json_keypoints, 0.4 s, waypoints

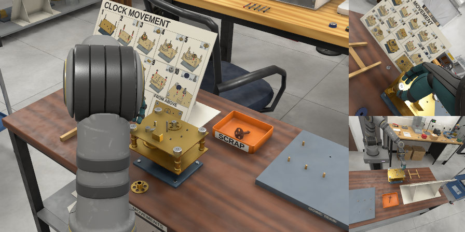R 411 289 127, 0 -1 -100, 99 14 0, 25, tips 12 20 105, 20 58 105, 6 58 105. Base. Camera -143 -296 702, 63 52 -57, 63 -78 -1
{"arm": {"points": [410.9, 290.1, 246.8, 389.4, 285.5, 126.8, 433.6, 291.8, 126.9], "thumb": [12.2, 20.4, 104.5], "index": [20.1, 57.7, 105.1], "middle": [5.7, 57.6, 105.5]}, "base": [0.0, 0.0, 0.000]}

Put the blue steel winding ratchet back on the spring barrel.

{"arm": {"points": [411.2, 289.4, 238.3, 394.5, 286.4, 118.3, 428.4, 291.2, 118.4], "thumb": [12.2, 25.4, 104.5], "index": [20.1, 53.7, 105.0], "middle": [5.7, 51.6, 105.5]}, "base": [-0.1, -0.1, 0.000]}
